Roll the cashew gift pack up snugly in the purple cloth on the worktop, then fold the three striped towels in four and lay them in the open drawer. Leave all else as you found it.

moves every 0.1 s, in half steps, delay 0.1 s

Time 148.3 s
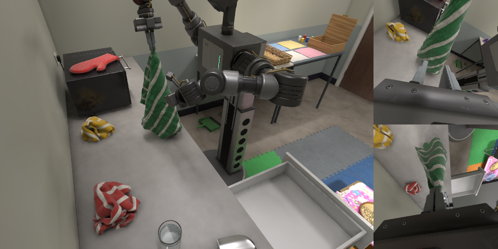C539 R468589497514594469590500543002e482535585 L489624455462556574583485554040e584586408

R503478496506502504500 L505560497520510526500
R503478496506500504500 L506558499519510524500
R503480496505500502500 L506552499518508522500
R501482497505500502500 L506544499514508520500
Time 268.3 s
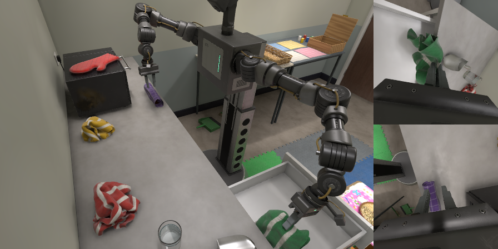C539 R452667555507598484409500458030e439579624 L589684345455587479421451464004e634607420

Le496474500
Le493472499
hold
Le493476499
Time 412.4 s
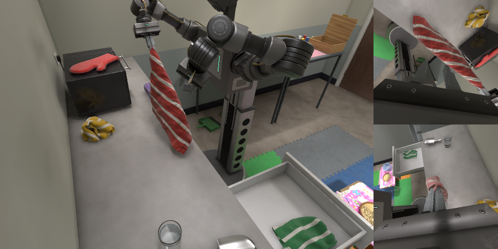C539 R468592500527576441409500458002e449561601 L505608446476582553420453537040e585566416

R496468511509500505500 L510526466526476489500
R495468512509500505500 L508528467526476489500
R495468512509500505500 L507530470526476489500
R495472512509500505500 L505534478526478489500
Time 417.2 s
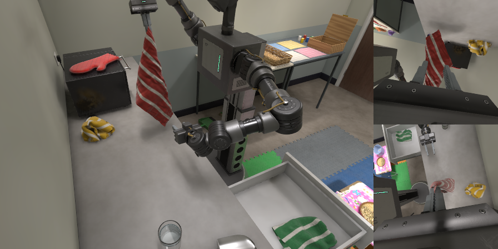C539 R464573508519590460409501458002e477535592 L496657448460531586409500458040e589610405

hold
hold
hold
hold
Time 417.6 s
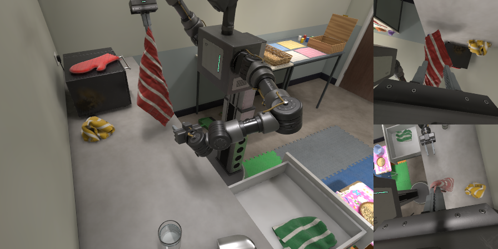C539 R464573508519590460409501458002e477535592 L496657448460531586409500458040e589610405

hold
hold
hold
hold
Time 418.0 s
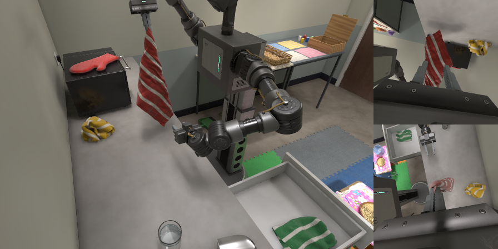C539 R464573508519590460409501458002e477535592 L496657448460531586409500458040e589610405

hold
hold
hold
hold
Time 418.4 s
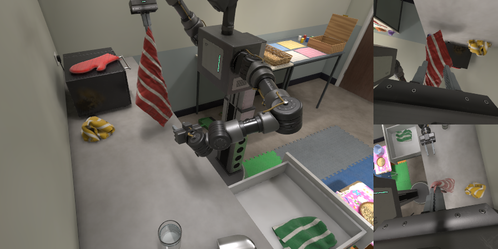C539 R464573508519590460409501458002e477535592 L496657448460531586409500458040e589610405

hold
hold
hold
hold
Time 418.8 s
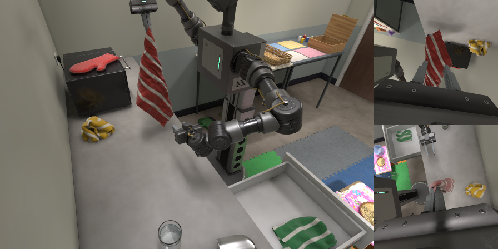C539 R464573508519590460409501458002e477535592 L496657448460531586409500458040e589610405

hold
hold
hold
hold
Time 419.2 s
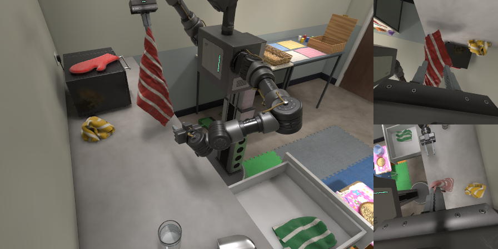C539 R464573508519590460409501458002e477535592 L496657448460531586409500458040e589610405

hold
hold
hold
hold
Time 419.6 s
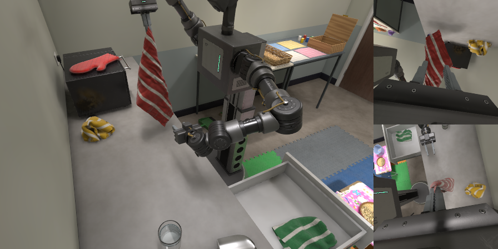C539 R464573508519590460409501458002e477535592 L496657448460531586409500458040e589610405

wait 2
R500500500500502500500
R498500501501506497500
R498500501503510496500
R497500499502512495500e505496502
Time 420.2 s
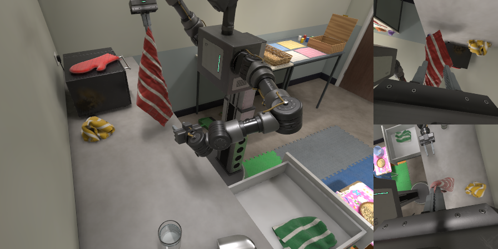C539 R464573508519590460408501460002e477535592 L496657448460531586409500458040e589610405

R497500499504514494500
R498498501505518493500
R497498499505522491500
R497500499505524491500
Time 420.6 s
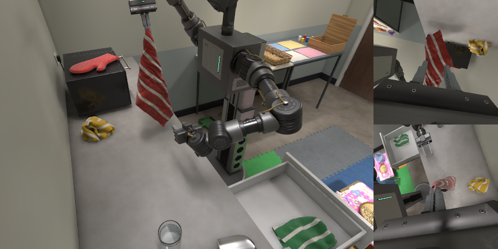C539 R463573508518590461405507470002e478535592 L496657448460531586409500458040e589611405

R495500498506526490500e503498496
R495498498506526490500
R496498500506526490500
R497500499505526488500
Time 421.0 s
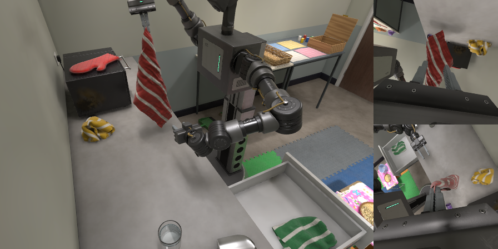C539 R462573507517591461402514488002e478535590 L496657448460531586409500458040e589610405

R497500499505526488500e507498496
R496500497506526490500
R496500500506526490500
R497498499506526490500e505498491
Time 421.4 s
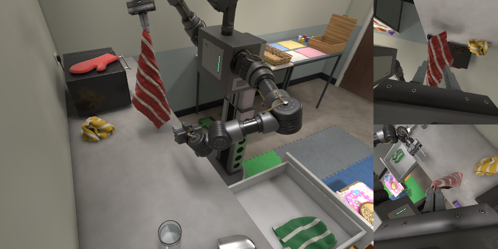C539 R462573507517591462402521506002e480535589 L496657448460531586409500458040e589611405

R496500500505526488500
R495500498506526490500
R495500498506526490500
R496500497506524490500e508498494
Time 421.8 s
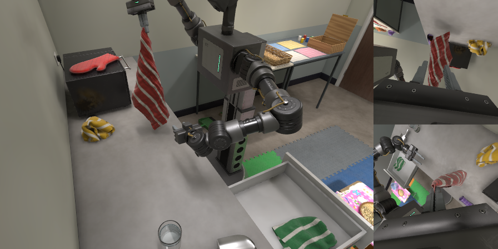C539 R461573506517591463407527524002e480535587 L496657448460531586409500458040e589610405

R496498497506526490500
R496500500506526490500
R496500500505526491500
R496500500505526491500e504500498
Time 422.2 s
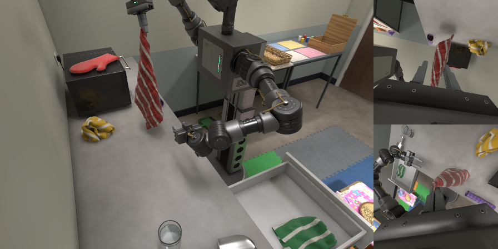C539 R460573506517592464415532542002e482535585 L496657448460531586409500458040e589610405

R495500498506526490500
R496500500506526490500e506498495
R497498499505526491500
R497498499505526491500
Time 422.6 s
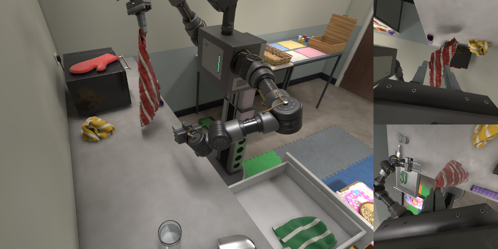C539 R459573506516592464426535557002e483535583 L496657448460531586409500458040e589610405

R496500500506526490500
R495502498506526490500
R496500497506526490500e505500493
R496500497506526490500
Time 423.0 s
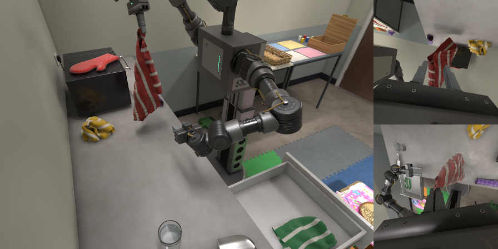C539 R458573505516592465440537571002e484535580 L496657448460531586409500458040e589610405

R497498499505524491500
R497498499504520494500
R498500501504518494500
R497500499504514494500
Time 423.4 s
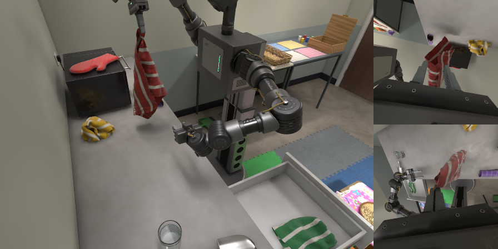C539 R458573505516593466454538580002e485536578 L496657448460531586409500458040e589610405

R497500499503510496500
R498500501501508497500
hold
hold
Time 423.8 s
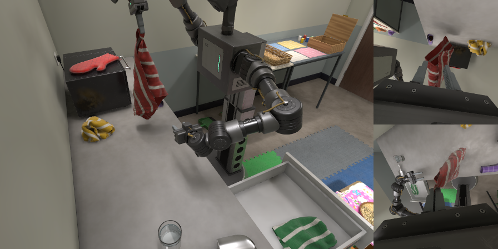C539 R457573505516593466461538584002e486536577 L496657448460531587409500458040e589610405

hold
hold
hold
hold
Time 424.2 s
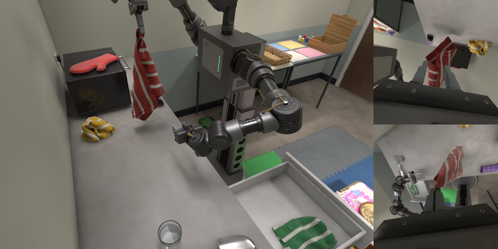C539 R457573505516593466461538584002e486536577 L496657448460531586409500458040e589610405

hold
hold
hold
hold
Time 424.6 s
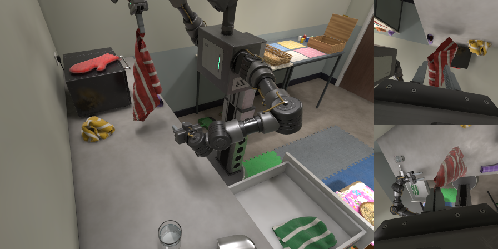C539 R457573505516593466461538584002e486536577 L496657448460531586409500458040e589610405

hold
hold
hold
hold
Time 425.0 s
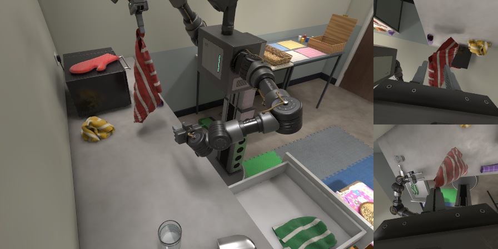C539 R457573505516593466461538584002e486536577 L496657448460531586409500458040e589610405

hold
hold
hold
hold
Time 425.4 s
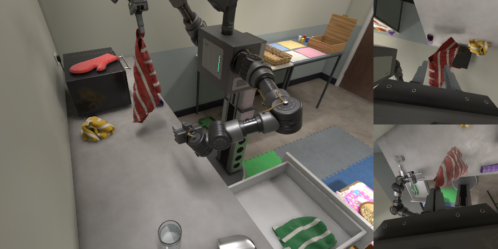C539 R457573505516593466461538584002e486536577 L496657448460531586409500458040e589610405

hold
hold
hold
hold
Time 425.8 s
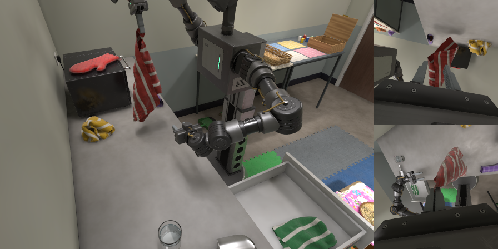C539 R457573505516593466461538584002e486536577 L496657448460531586409500458040e589610405

hold
hold
hold
hold
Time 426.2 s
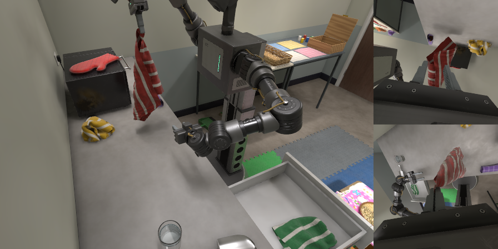C539 R457573505516593466461538584002e486536577 L496657448460531586409500458040e589610405

hold
hold
hold
hold
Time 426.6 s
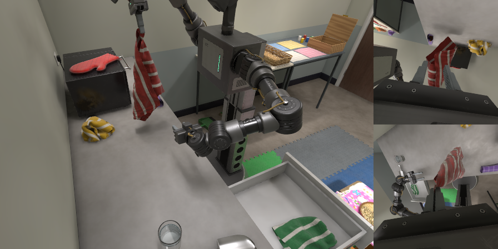C539 R457573505516593466461538584002e486536577 L496657448460531586409500458040e589610405

hold
hold
hold
hold
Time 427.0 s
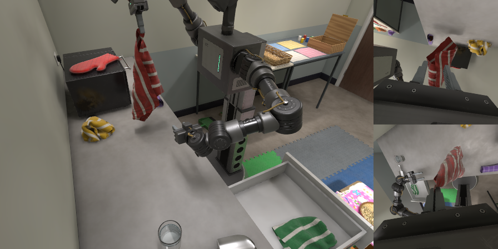C539 R457573505516593466461538584002e486536577 L496657448460531586409500458040e589610405

hold
hold
hold
hold
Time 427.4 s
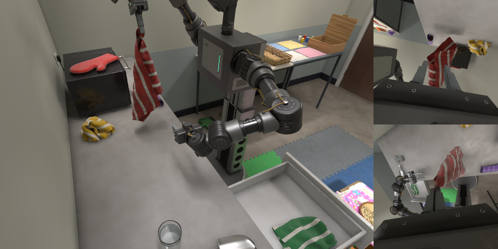C539 R457573505516593466461538584002e486536577 L496657448460531586409500458040e589610405

hold
hold
hold
hold
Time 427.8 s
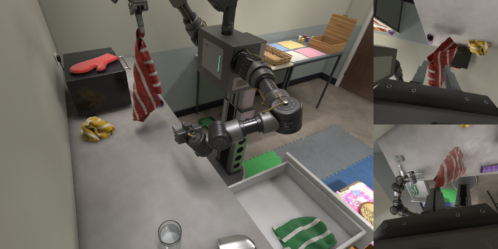C539 R457573505516593466461538584002e486536577 L496657448460531586409500458040e589610405

hold
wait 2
R498500501502502499500 L498500505500498500500
R497500504 L495500512500496500500
R494500505502504499500 L492500520500492500500
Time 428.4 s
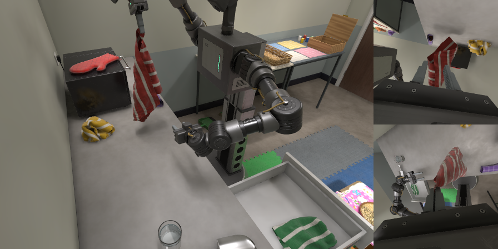C539 R457573505516593466461538584002e486536577 L496657449460531586409500458040e589610405

R491498509499506498500 L490500525500490500500
R487498511501508497500 L487500533500488500500
R487500513501510497500 L484500539501486502500
R485500514503512496500 L480500546501484502500
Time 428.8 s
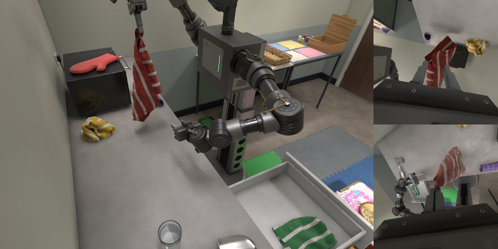C539 R455573506516593466465538586002e485536577 L494657453455531584412500452040e591611405

R483500515502512495500 L480502550501482502500
R481500516502512495500 L477502554501480502500
R479500517503512496500 L477502554503480501500
R479500517503512496500 L477500554503480501500e486504498
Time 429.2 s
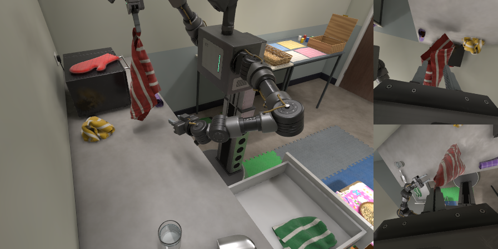C539 R452573509516593466473537589002e484537578 L490657463444529578419499442040e591613405

R481500516503512496500 L477500554501480502500
R481500516502512495500 L477500554501480502500
R481500516502512495500 L479502553501480502500
R481500516502514495500 L477502554501478502500
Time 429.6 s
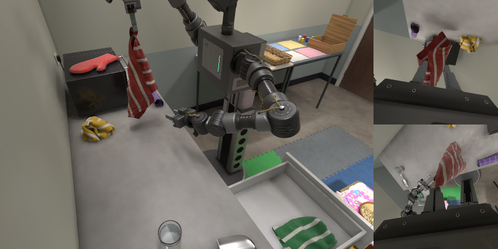C539 R448573512516593466481536591002e484537578 L485657474434528570427499431040e587615405

R481500516503514496500 L478502551501480502500
R483498515503512496500 L481502547503482501500
R484498512501510497500 L483500542503484501500
R487500511501508497500 L486500534501486502500
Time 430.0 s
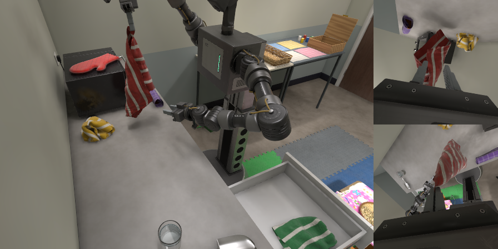C539 R445573515516593466489536593002e483537579 L481658483426527561436499423040e580618405

R491500509501506497500 L489500528500488500500e464512504
R494500505501504497500 L493500521500492500500e472506503
R496498504502504499500 L495500516500494500500e477504503
hold
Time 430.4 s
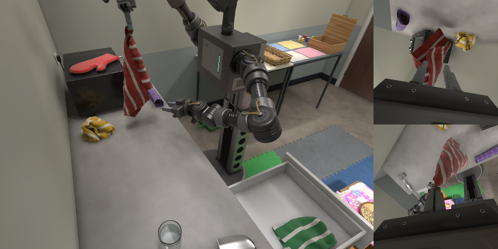C539 R442573517516593466495535593002e482538579 L478658490420526554444500417040e573621405

hold
R500500500 L500500500
hold
hold
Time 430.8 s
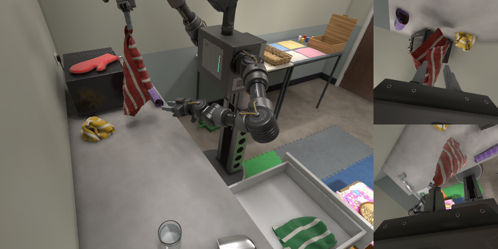C539 R442573517516593466496535594002e482538579 L478658491419526553445500416040e571621406

hold
hold
L500500500
hold
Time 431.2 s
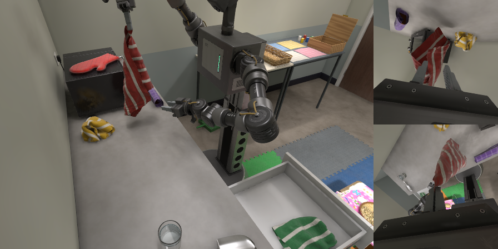C539 R442573517516593466496535594002e482538579 L478658491419526553445500416040e571622406

hold
hold
hold
hold
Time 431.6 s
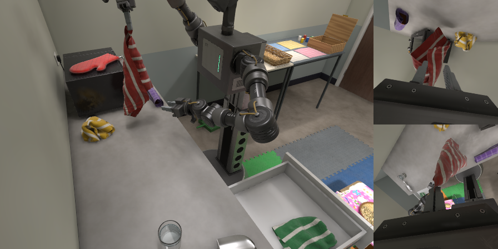C539 R442573517516593466496535594002e482538579 L478658491419526553445500416040e571622406

hold
hold
hold
hold
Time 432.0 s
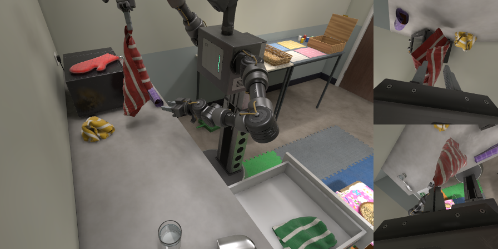C539 R442573517516593466496535594002e482538579 L478658491419526553445500416040e571622406

hold
hold
L496500506500498500510
L494502510501494502500
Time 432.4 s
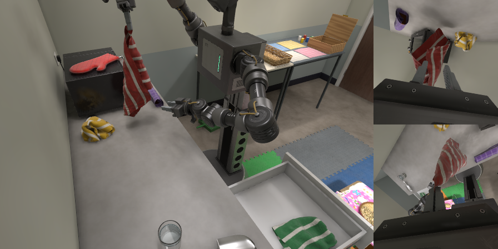C539 R442573517516593466496535594002e482538579 L478658491419526553445500416040e571622406

L489502519501492502500
L487504524501488502500
L482504531501486502500
L480506537501482502500
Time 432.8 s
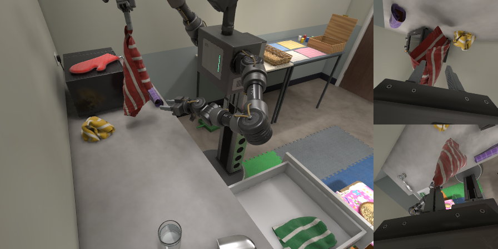C539 R442573517516593466496535594002e482538579 L475659495416525547451500413050e566625407

L478504537500482504500
L478506537500480504500
L478504537502480504500
L479506539502480504500
